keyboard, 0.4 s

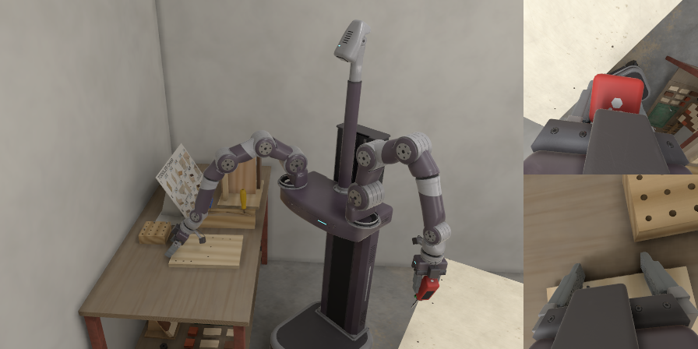R -406 1126 1501, -61 80 3, 5 0 100, 94. L 543 965 1061, 0 100 0, -100 0 -2, 46. Base. Camera 1908, 0 45 89, 100 0 0

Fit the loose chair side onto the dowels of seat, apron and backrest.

R> d59 f1 s4 l6 x1 L> a1 x10
